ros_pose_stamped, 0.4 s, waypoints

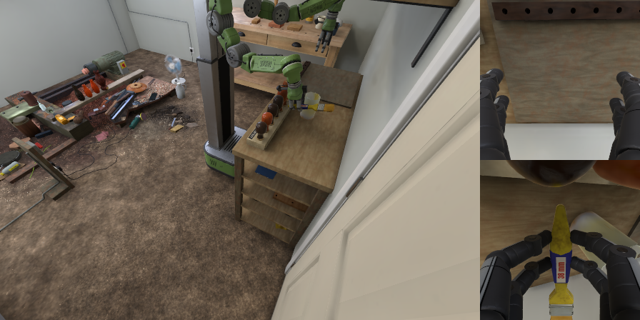R 514 -203 927, 20 37 -90, -15 93 35, 17, tips 19 -15 146, 18 18 146, -18 18 146, -18 -16 146. L 478 323 1051, -1 0 -100, 2 100 0, 126, tips 19 74 147, 18 -74 147, -18 -74 147, -18 74 147. Base. Camera 676 -1139 1514, -31 59 -75, 88 48 1
right_pose: {position: {x: 0.5144, y: -0.2030, z: 0.9274}, orientation: {x: -0.057, y: 0.974, z: 0.185, w: 0.116}}
right_gripper: {position: 0.0170}
right_thumb: {thumb_x: 0.0191, thumb_y: -0.0150, thumb_z: 0.1456}
right_index: {index_x: 0.0184, index_y: 0.0179, index_z: 0.1457}
right_middle: {middle_x: -0.0184, middle_y: 0.0180, middle_z: 0.1457}
right_ring: {ring_x: -0.0184, ring_y: -0.0164, ring_z: 0.1458}
left_pose: {position: {x: 0.4776, y: 0.3233, z: 1.0510}, orientation: {x: -0.010, y: -1.000, z: 0.002, w: 0.003}}
left_gripper: {position: 0.1261}
left_thumb: {thumb_x: 0.0186, thumb_y: 0.0742, thumb_z: 0.1469}
left_index: {index_x: 0.0184, index_y: -0.0744, index_z: 0.1468}
left_middle: {middle_x: -0.0184, middle_y: -0.0744, middle_z: 0.1470}
left_ring: {ring_x: -0.0184, ring_y: 0.0741, ring_z: 0.1468}
base: {forward: 0.0000, left: 0.0000, turn_left: 0.000}

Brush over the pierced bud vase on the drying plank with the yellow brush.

right_pose: {position: {x: 0.5117, y: -0.1433, z: 0.9560}, orientation: {x: 0.072, y: 0.957, z: 0.260, w: 0.110}}
right_gripper: {position: 0.0023}
right_thumb: {thumb_x: 0.0187, thumb_y: 0.0146, thumb_z: 0.1286}
right_index: {index_x: 0.0184, index_y: -0.0242, index_z: 0.1192}
right_middle: {middle_x: -0.0184, middle_y: -0.0238, middle_z: 0.1197}
right_ring: {ring_x: -0.0184, ring_y: 0.0251, ring_z: 0.1193}
left_pose: {position: {x: 0.4775, y: 0.3234, z: 1.0511}, orientation: {x: -0.010, y: -1.000, z: 0.002, w: 0.002}}
left_thumb: {thumb_x: 0.0185, thumb_y: 0.0741, thumb_z: 0.1469}
left_index: {index_x: 0.0184, index_y: -0.0735, index_z: 0.1469}
left_middle: {middle_x: -0.0184, middle_y: -0.0743, middle_z: 0.1471}
left_ring: {ring_x: -0.0184, ring_y: 0.0740, ring_z: 0.1469}
base: {forward: 0.0000, left: -0.0001, turn_left: 0.000}
